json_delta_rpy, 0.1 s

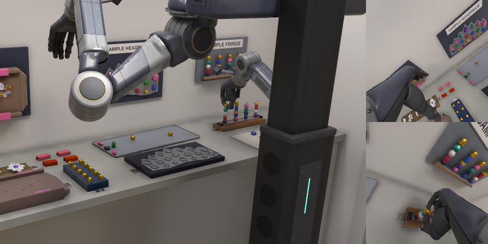R 451 -243 900, 4 0 -100, 95 -32 4, 7, tips 16 31 107, 18 61 108, 6 45 63, -10 41 56, -22 41 51. L 355 401 1149, 0 0 -100, -100 0 0, 96, tips 15 12 123, 21 -106 124, 4 -106 125, -13 -107 122, -28 -104 102. Base. Camera -941 947 1434, 77 -55 -31, -57 -82 6

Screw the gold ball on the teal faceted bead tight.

{"right": {"position": {"x": 0.9, "y": 1.1, "z": 0.2}, "rotation": {"roll": -0.2, "pitch": -0.1, "yaw": 10.4}, "grip": 0.09, "thumb": {"thumb_x": 1.5, "thumb_y": 2.4, "thumb_z": -0.4}, "index": {"index_x": 0.4, "index_y": -1.9, "index_z": -0.5}, "middle": {"middle_x": 0.0, "middle_y": -0.5, "middle_z": 5.5}, "ring": {"ring_x": 0.0, "ring_y": -0.5, "ring_z": 4.6}, "little": {"little_x": -0.2, "little_y": -0.6, "little_z": 4.3}}, "left": {"position": {"x": 0.0, "y": 0.4, "z": -0.1}}}
